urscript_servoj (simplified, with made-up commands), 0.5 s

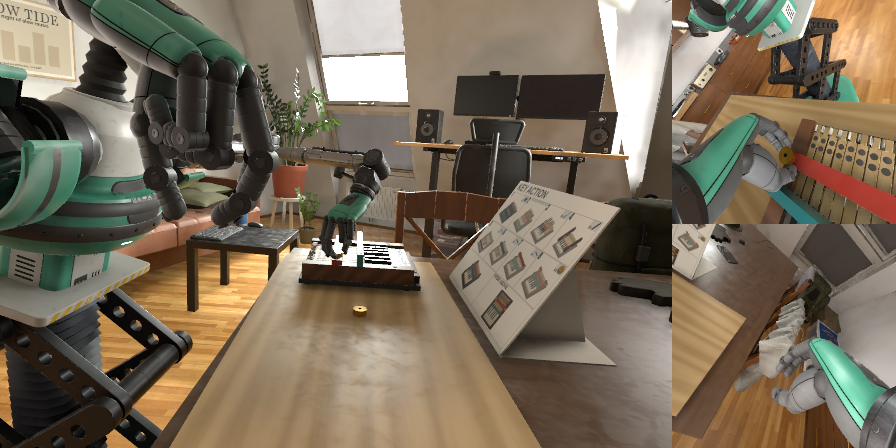R joints 143 97 -92 123 -91 90 -154, 420 -383 303, 1 0 -100, 100 -1 1, 22, tips 15 28 124, 24 65 125, 6 65 125, -10 40 66, -22 39 59. L joints 94 73 -83 96 123 -96 -101, 430 316 91, 0 1 -100, 57 82 1, 28, tips 15 -25 124, 24 -68 125, 6 -68 125, -10 -43 56, -22 -42 51. Torso joints 166. Base. Camera 545 -659 352, -12 97 -20, 99 14 5
right: servoj([2.4886, 1.7001, -1.6072, 2.1527, -1.5804, 1.5718, -2.6820])
right: rq_move(197)
right: set_thumb([0.015, 0.028, 0.124])
right: set_index([0.024, 0.065, 0.125])
right: set_middle([0.006, 0.065, 0.125])
right: set_ring([-0.010, 0.040, 0.066])
right: set_little([-0.022, 0.039, 0.059])
left: servoj([1.6354, 1.2676, -1.4552, 1.6696, 2.1406, -1.6706, -1.7581])
left: rq_move(181)
left: set_thumb([0.015, -0.025, 0.124])
left: set_index([0.024, -0.068, 0.125])
left: set_middle([0.006, -0.068, 0.125])
left: set_ring([-0.010, -0.043, 0.056])
left: set_little([-0.022, -0.042, 0.051])
set_torso([0.166])
set_base([0.000, 0.000, 0.0000])

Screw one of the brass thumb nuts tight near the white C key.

right: servoj([2.4901, 1.6992, -1.6054, 2.1518, -1.5796, 1.5740, -2.6822])
right: set_thumb([0.014, 0.028, 0.124])
right: set_little([-0.021, 0.039, 0.059])
left: servoj([1.5398, 1.6633, -1.4083, 2.0662, 1.9928, -0.9801, -0.8035])
left: rq_move(176)
left: set_index([0.024, -0.069, 0.125])
left: set_middle([0.006, -0.069, 0.125])
left: set_ring([-0.010, -0.042, 0.060])
left: set_little([-0.022, -0.040, 0.054])
set_base([0.000, 0.000, -0.0001])
